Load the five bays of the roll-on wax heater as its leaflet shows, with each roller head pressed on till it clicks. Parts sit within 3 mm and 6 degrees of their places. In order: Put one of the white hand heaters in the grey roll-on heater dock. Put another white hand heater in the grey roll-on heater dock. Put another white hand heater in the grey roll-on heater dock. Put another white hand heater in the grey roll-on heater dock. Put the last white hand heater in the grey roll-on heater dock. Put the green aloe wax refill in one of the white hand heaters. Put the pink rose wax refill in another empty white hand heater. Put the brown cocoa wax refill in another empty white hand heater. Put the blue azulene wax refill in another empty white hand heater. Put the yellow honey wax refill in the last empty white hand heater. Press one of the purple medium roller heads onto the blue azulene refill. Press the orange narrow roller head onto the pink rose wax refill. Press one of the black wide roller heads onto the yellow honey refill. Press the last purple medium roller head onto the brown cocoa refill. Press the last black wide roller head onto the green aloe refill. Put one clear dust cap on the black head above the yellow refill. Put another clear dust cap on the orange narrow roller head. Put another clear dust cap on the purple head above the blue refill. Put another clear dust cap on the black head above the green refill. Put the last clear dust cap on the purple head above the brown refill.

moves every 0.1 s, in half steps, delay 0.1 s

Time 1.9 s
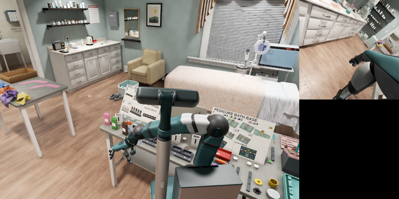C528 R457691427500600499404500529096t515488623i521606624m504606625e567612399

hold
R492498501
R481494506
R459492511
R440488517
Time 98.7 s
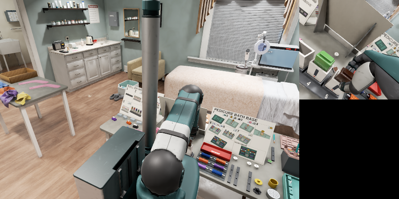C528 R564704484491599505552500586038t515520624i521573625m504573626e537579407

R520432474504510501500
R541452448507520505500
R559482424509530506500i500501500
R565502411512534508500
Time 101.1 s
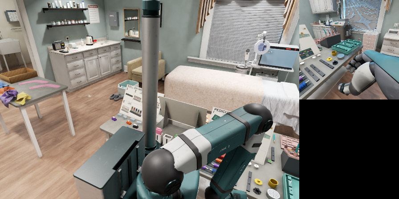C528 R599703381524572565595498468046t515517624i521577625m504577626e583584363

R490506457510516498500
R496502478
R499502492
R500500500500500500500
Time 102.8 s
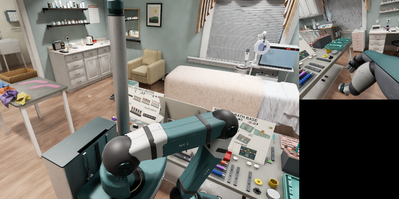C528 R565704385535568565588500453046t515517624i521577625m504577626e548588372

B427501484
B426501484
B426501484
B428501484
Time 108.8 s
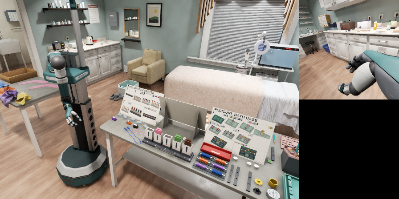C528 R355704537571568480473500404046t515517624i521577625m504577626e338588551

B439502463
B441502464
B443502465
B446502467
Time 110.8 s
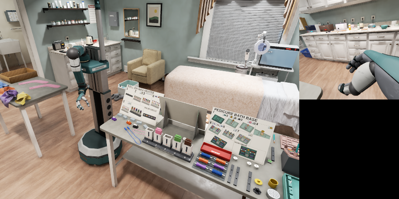C528 R352704592561568458444500417046t515517624i521577625m504577626e340588608

hold
hold
hold
hold
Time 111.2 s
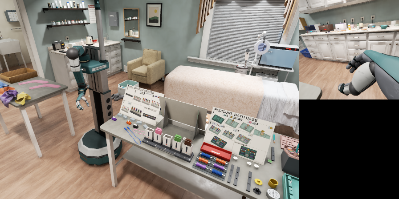C528 R352704592560568458443500418046t515517624i521577625m504577626e340588608

B498500500
B494500499
B489500497
B482500495
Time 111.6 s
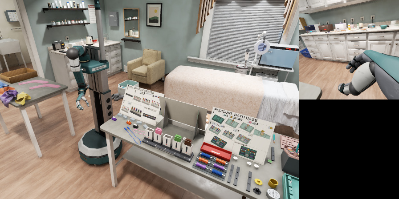C528 R352704593560568458443500418046t515517624i521577625m504577626e340588609

B476500494
B470500494
B465500492
B459500490
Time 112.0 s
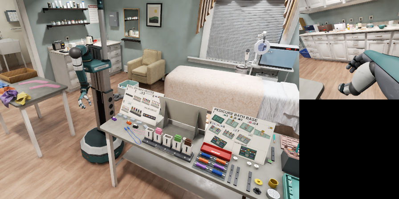C528 R356704601559568457441500419046t515517624i521577625m504577626e345588619

B454500487
B449500485
B445501483
B440501482
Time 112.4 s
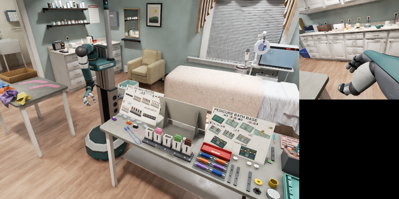C528 R364704616558568455438500421046t515517624i521577625m504577626e354588635

B437501482
B433501482
B431501480
B428501479
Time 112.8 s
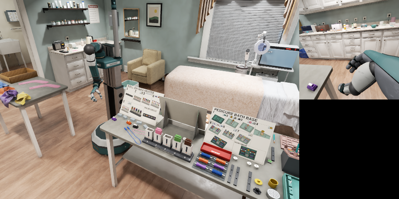C528 R375704636555568451434500425046t515517624i521577625m504577626e366588656

B426501478
B424502477
B423502477
B422502478
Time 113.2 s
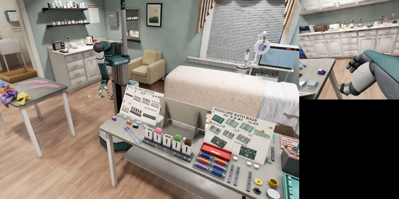C528 R389704659552568448429500429046t515517624i521577625m504577626e382588679

B423501479
B423502478
B424502477
B424502478
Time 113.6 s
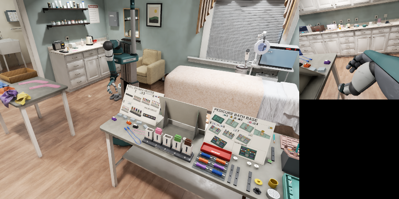C528 R405704681548568445425500434046t515517624i521577625m504577626e399588702

B427501481
B429501481
B432501480
B435501480
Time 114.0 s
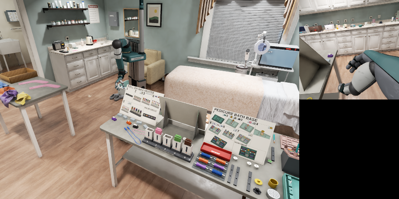C528 R422704701545568442421500439046t515517624i521577625m504577626e417588722

B439501482
B443501483
B447501484
B451501486
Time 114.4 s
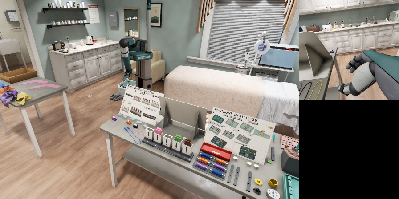C528 R436704717542568439418500443046t515517624i521577625m504577626e432588737

B457501488
B462501490
B467501492
B473500494
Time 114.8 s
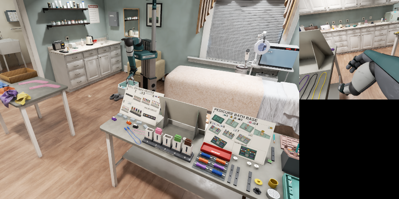C528 R447704727540568438416500446046t515517624i521577625m504577626e443588747

B479500495
B485500495
B491500496
hold
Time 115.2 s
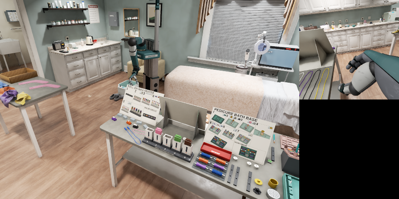C528 R453704732539568438415500447046t515517624i521577625m504577626e448588751

hold
hold
hold
hold
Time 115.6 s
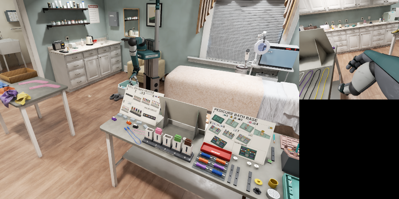C528 R453704732539568438415500447046t515517624i521577625m504577626e448588751

R506498487500498500500 B500500500
R510496468500494500500
R522492439500490500500
R532490419500486500500
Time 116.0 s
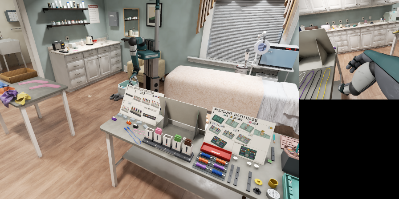C528 R454703728540568438417500445046t515517624i521577625m504577626e451585751

R542488407500484500500
R548488406502484500500
R552486405502484500500
R555486409500486500500
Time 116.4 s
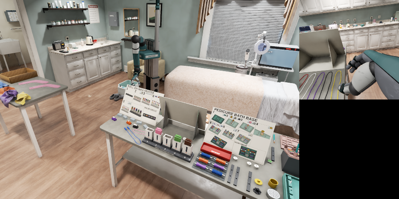C528 R464701709547568444423500436046t515517624i521577625m504577626e460579751

R559486412500486500500
R562486416500486500500
R566486417500486500500
R569488419500486502500
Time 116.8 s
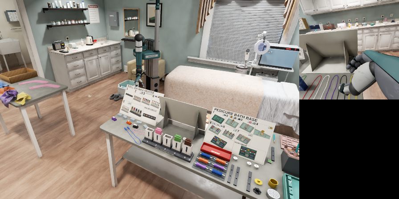C528 R477699691552568449430500429046t515517624i521577625m504577626e469578751

R573488422500486502500
R576488423500486500500
R576488427500486500500
R579488431500488500500
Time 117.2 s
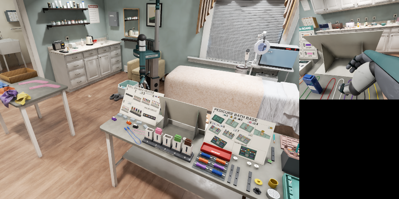C528 R493696674557568455438500422046t515517624i521577625m504577626e477580751

R582488434500488500500
R584488436500488500500
R585490440500488500500
R580490447500488500500
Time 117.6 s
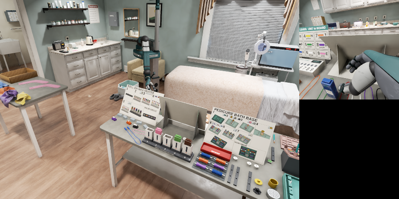C528 R510694661561569460445500416046t515517624i521577625m504577626e485585751

R562492460500492500500
R540494474500494500500
R518496489
hold
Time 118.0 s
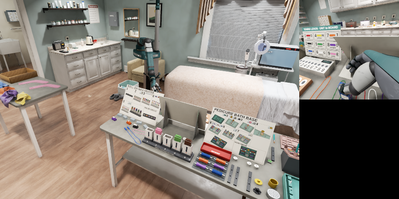C528 R522693654563569464450500413046t515517624i521577625m504577626e489589751

hold
hold
R494510503497502496500
R487522506493506493500
R475542511489510486500
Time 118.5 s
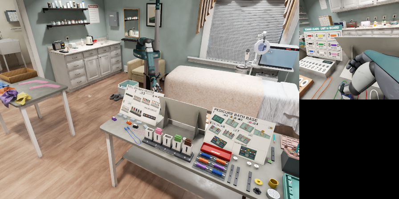C528 R522694654564568463449500414046t515517624i521577625m504577626e488591751

R470552514487512482500
R474548513489512482500
R481532507492508487500
R491516504
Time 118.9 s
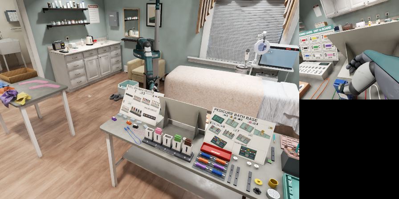C528 R517703656567557453443500418046t515517624i521577625m504577626e486601750

R496506503498502498500
R498500500
hold
R500502498500500500500t500504500i500496500m500496499
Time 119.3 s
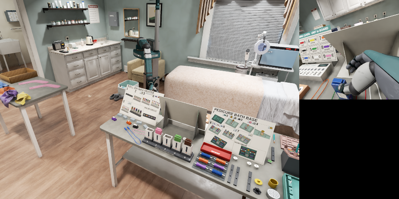C528 R516704656568555451442499419046t515517624i521577625m504577626e486602750

R505508495t500505500i500497500m500498499
R513516492500498500500t500503500i500497500m500497500
R520524486t500505500i500497500m500498500
R523530484502496500500t500499500i500499500m500501500
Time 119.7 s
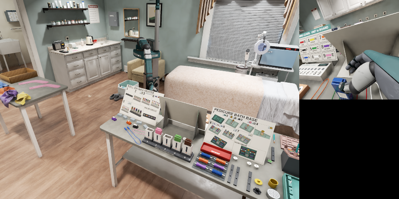C528 R518706654568555452442499418039t515520624i521574625m504574625e487607750

R523534484t500499500m500499500
R521532484500496502500t500504500i500494500m500494500
R518528487t500511500i500488500m500488500
R514522489500498500500t500511500i500488500m500488500
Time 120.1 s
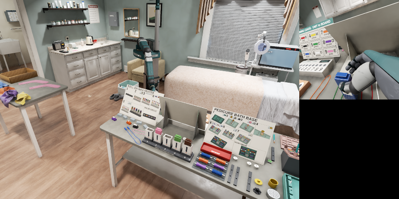C528 R523713651569556454444500417032t515523624i521570626m504570625e488618752

R509512492t500509500i500494500m500495500
Rt500501499i500498499m500500499
Rt500509497i499494497m500498498
Rt501515495i499489496m500495498
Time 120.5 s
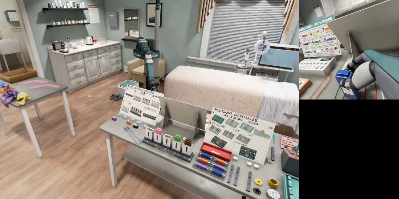C528 R525715650569555454445500417021t516528625i522564626m504564625e489621753

Rt501518494i499488496
Rm500495499
R498500502t500517495
R498486502t500516495
R498466500
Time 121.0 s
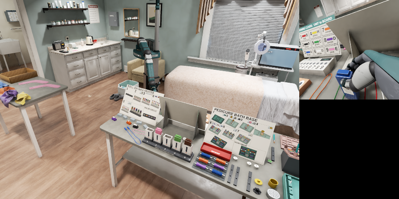C528 R525715650569556454445500417019t516529624i521563625m504564625e489619753

R494434501
R483414507500502500500
R455418520500506500500
R429440533500510500500
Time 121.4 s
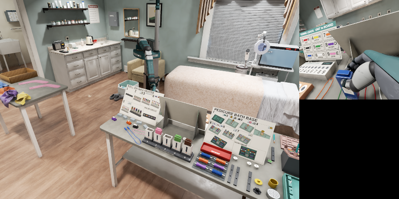C528 R522702651569556453444500417019t515529624i521563625m504564625e487601750

R412462542500512500500t502516495m501494497
R407476547500514500500
R406484554500514500500
R406486556500514500500
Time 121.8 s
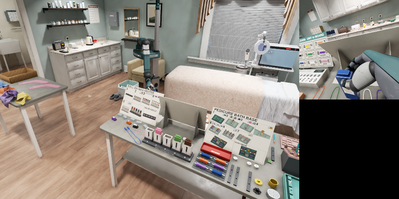C528 R503694659564556447437500423019t515529624i521563625m504564625e479588750

R407488559500514500500
R410488563500514500500
R412488567500516500500
R415486568498516500500
